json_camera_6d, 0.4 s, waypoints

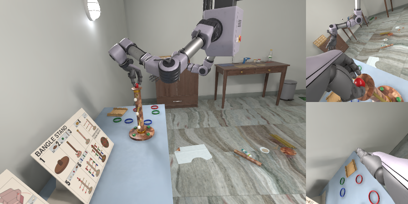R 34 -248 1574, -41 57 -71, -72 28 63, 28, tips 56 104 74, 30 140 101, 5 154 102, -20 144 98, -44 123 85. L -100 -114 1039, 13 93 34, -53 36 -77, 29, tips 15 -25 124, 22 -68 126, 5 -68 125, -11 -40 62, -27 -37 56. Base. Camera 1380, -7 -93 -36
{"right": {"position": [0.034, -0.248, 1.574], "rotation": [-0.561, -0.774, -0.295, -0.721, 0.280, 0.634], "gripper": 0.028, "thumb": [0.056, 0.104, 0.074], "index": [0.030, 0.140, 0.101], "middle": [0.005, 0.154, 0.102], "ring": [-0.020, 0.144, 0.098], "little": [-0.044, 0.123, 0.085]}, "left": {"position": [-0.100, -0.114, 1.039], "rotation": [0.839, 0.082, -0.538, -0.528, 0.359, -0.770], "gripper": 0.029, "thumb": [0.015, -0.025, 0.124], "index": [0.022, -0.068, 0.126], "middle": [0.005, -0.068, 0.125], "ring": [-0.011, -0.040, 0.062], "little": [-0.027, -0.037, 0.056]}, "base": [0.000, 0.000, 0.000]}

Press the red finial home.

{"right": {"position": [0.034, -0.248, 1.574], "rotation": [-0.559, -0.774, -0.296, -0.722, 0.279, 0.633], "gripper": 0.028, "thumb": [0.056, 0.104, 0.074], "index": [0.030, 0.141, 0.099], "middle": [0.005, 0.153, 0.102], "ring": [-0.020, 0.144, 0.098], "little": [-0.044, 0.124, 0.084]}, "left": {"position": [-0.103, -0.134, 1.031], "rotation": [0.844, 0.119, -0.524, -0.529, 0.352, -0.772], "gripper": 0.016, "thumb": [0.015, -0.031, 0.124], "index": [0.021, -0.059, 0.126], "middle": [0.005, -0.062, 0.125], "ring": [-0.012, -0.040, 0.066], "little": [-0.027, -0.038, 0.060]}, "base": [0.000, 0.000, 0.000]}
